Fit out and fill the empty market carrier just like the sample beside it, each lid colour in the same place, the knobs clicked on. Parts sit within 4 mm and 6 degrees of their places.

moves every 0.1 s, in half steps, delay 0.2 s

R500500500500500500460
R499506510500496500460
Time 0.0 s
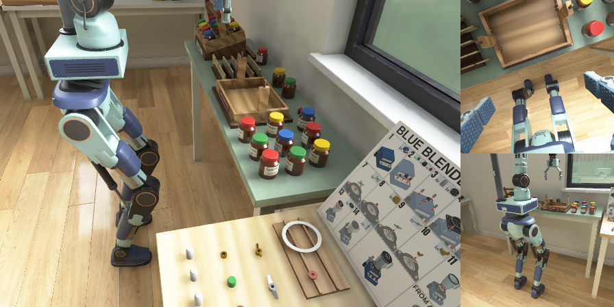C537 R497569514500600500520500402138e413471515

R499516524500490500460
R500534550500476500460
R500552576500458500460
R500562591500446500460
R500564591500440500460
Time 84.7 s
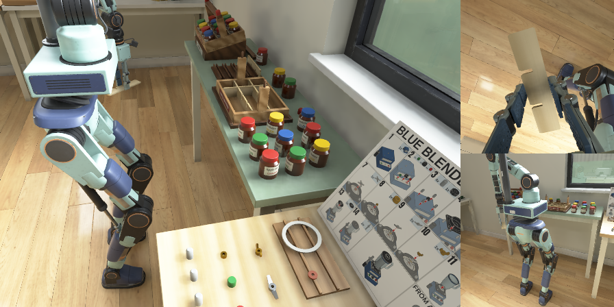C537 R386662588499600501576501435039e371509560

R532442501498558500500
R534444503498558500500
R538446500500560500500e495472472
R540450498500558498500e504474478
R546450499498558498500e502480480
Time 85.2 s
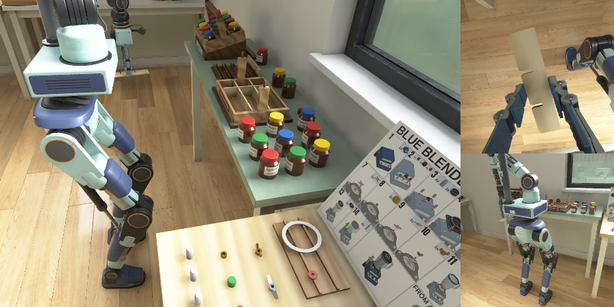C537 R394646588500600501531501405039e367500551

R548454501498558500500e506482483
R554458498500558500500e517482488
R558460498500556500500e515486492
R562464498500558500500
R566468497498560500500
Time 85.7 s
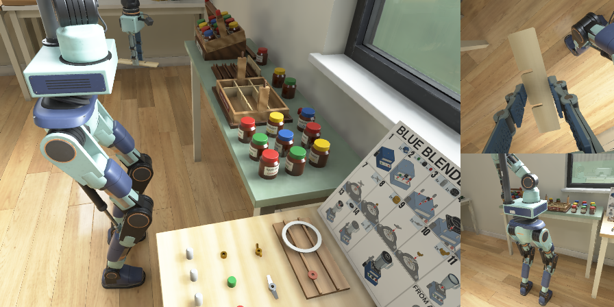C537 R410632588500600501471501404039e370495547

R570474497498558500500
R574478496500558500500
R580482496500558498500
R588486495500558498500
R590494495500556500500e532528535
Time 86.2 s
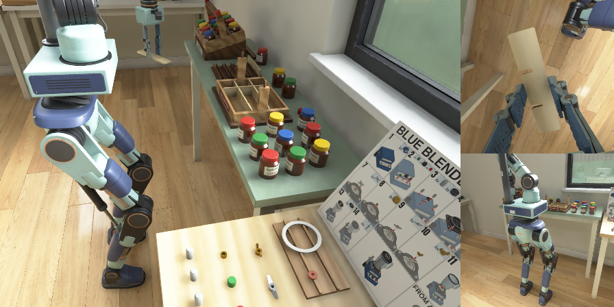C537 R430626587500600500425500433039e375496550

R598500494500554500500e540534540
R600506494500548500500e550536541
R598512494502538500500e556534538
R594520494502522498500
R590526493
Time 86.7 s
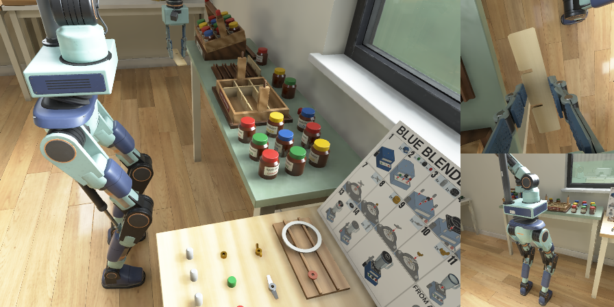C537 R454627585500600500405500469039e387505560

R576530494
R558532496
R534528499
R514522501
R504512500
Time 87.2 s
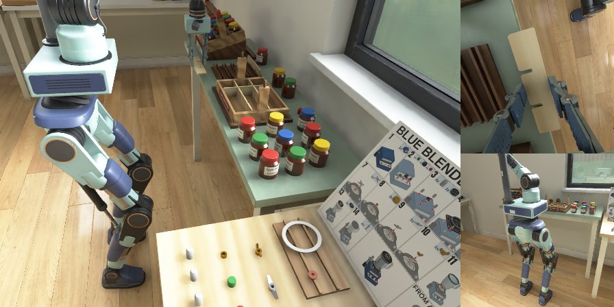C537 R472635584500600500404500472039e403513566

hold
hold
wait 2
R500504500500502500500
R500508500
R502512500
